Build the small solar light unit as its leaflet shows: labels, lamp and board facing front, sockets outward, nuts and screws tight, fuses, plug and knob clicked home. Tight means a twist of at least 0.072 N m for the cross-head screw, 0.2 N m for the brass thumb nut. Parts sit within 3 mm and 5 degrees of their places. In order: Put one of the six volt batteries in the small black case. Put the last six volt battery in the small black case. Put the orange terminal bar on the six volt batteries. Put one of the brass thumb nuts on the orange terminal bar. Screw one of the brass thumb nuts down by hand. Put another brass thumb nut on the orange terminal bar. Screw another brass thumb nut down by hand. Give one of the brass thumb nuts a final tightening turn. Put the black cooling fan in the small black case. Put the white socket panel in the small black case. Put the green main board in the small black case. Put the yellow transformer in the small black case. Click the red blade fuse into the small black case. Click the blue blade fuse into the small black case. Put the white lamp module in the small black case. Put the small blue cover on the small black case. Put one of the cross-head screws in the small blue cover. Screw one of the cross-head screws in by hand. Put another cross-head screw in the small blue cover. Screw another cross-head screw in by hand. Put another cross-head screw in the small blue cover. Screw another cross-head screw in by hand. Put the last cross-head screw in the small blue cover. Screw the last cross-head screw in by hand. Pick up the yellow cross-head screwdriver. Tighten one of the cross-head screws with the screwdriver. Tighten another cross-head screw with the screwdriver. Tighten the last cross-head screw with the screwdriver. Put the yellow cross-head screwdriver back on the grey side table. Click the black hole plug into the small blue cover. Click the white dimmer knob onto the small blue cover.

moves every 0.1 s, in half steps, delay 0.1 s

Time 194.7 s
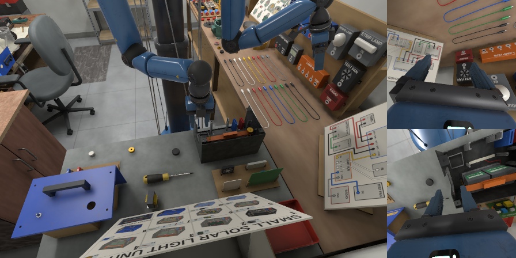C550 R503639376501600500600499510043e439592426 L624604428535593488531500595094e540594456

R409512496499406502500
R410512494499406502500
R412512496499408502500
R415512496499410502500
R415510496500412503500
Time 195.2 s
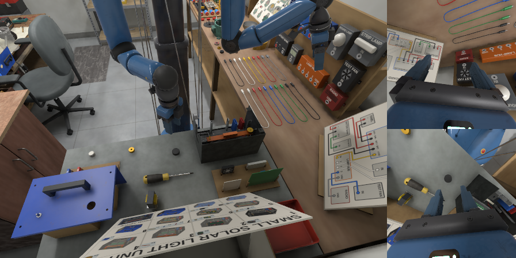C550 R477642375501600500553500585043e425594437 L624604428536593488532500595094e539594456

R415510496500412503500
R415512496500412500500
R417514495500414500500
R417518495499416502500
R417530495499416502500
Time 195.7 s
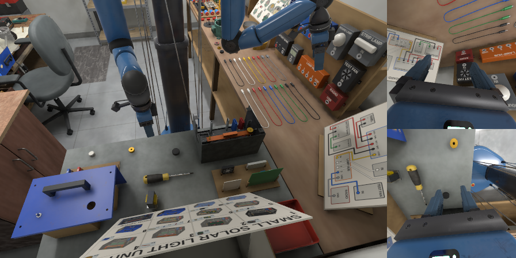C550 R451645374501600501463500593043e422593448 L624604428536593488532500595094e539594456

R420542495499416502500
R427558496499424502500
R436576495499434502500
R453582497499452502500
R471580497499472502500
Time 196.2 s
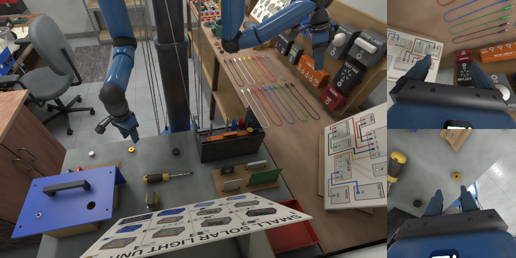C550 R430659373501600501410500543043e425593452 L624604428536593488532500595094e539594456

R487562497499488502500
R496538499499496502500
R498518499
R500506500
hold
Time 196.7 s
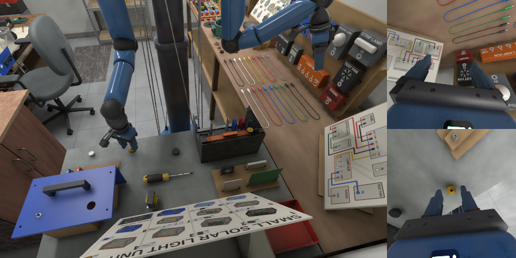C550 R426674373500600500405500530043e426593449 L624604428536593488532500595094e539594456

hold
hold
R503486497500502500500
R505470491499506502500
R515464476499518504500
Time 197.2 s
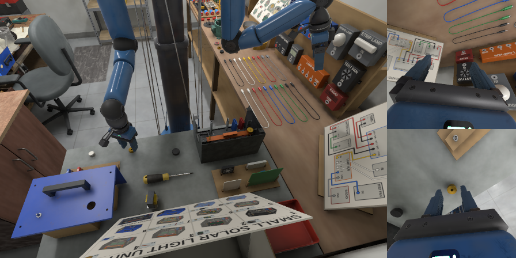C550 R426673372500600500405500531043e426593450 L624604428536593488532500595094e539594456

R527464460499534507500
R540476437495552512500
R552492423491564513500
R557500415488570514500
R557502412488572514500
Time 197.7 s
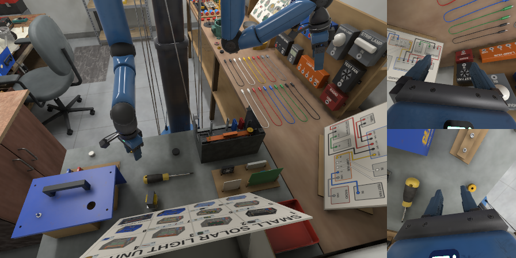C550 R437666356489599497429494570043e426594438 L624604428536593488532500595094e539594456

R552502421488566511500
R546506434487558510500
R534518450488544508500
R523528464490528505500
R513528482494516500500
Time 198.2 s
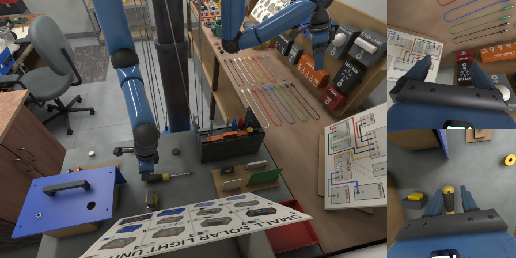C550 R449669338477597496475498597043e434591414 L624604428536593488532500595094e539594456

R505522494
R500512500
R500502500500500500500
R500500500
hold
hold
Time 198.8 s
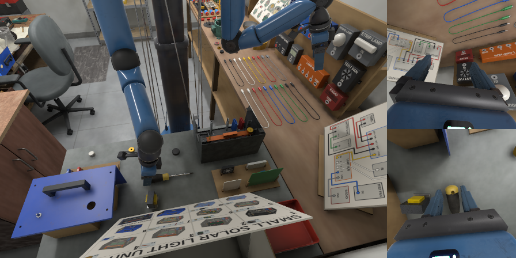C550 R450673336476597495480500598043e437589409 L624604428536593488532500595094e539594456

R499482502
R494464508
R485460524501500496500
R471464543502500491500
R456486567503500487500
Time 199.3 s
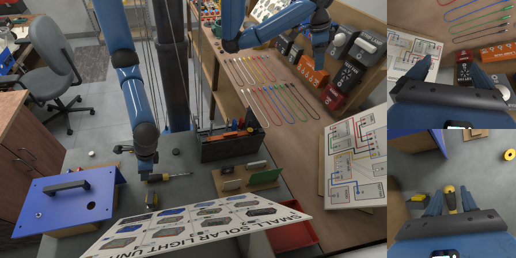C550 R448666339479598495480500598043e434591414 L624604428536593488532500595094e539594456

R442512587503500484500
R437528596504500483500
R438532594504500483500
R447530584505500485500
R456524570502500488500
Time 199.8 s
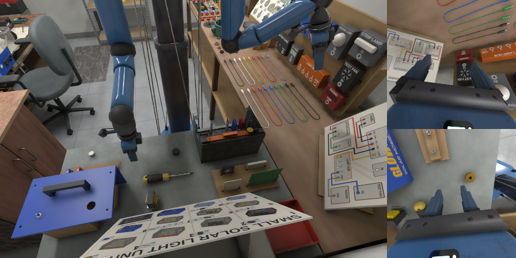C550 R432670363494600499480500598043e425594439 L624604428536593488532500595094e539594456

R470516548501500493500
R482510527501500496500
R491506513
hold
hold
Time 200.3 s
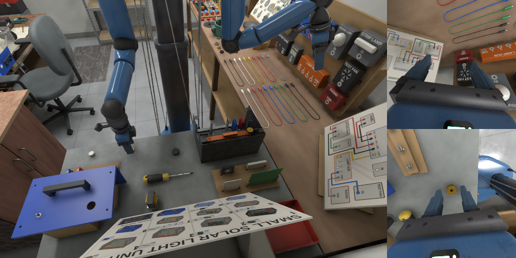C550 R426674373500600499480501598043e426593450 L624604428536593488532500595094e540594456

hold
hold
R498510499
R497522500503500500500
R500524500
R501518498
